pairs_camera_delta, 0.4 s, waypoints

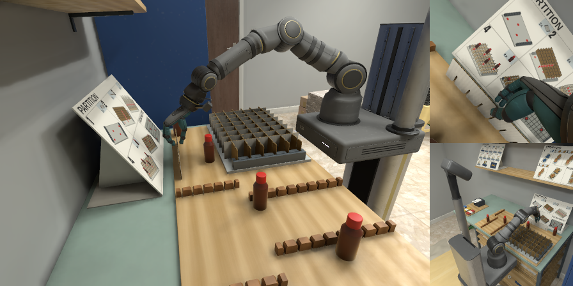R -123 -5 768, 5 90 44, -97 15 -19, 12, tips 13 27 105, 18 52 105, 4 51 105. Base. Camera 402, -5 -90 -44

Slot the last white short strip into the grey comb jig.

position x=+1 y=+10 z=+4 grip=-1 thumb thumb_x=+0 thumb_y=+0 thumb_z=+0 index index_x=+0 index_y=-1 index_z=+0 middle middle_x=+0 middle_y=+0 middle_z=+0 | base forward=+0 left=+0 turn_left=+0.0
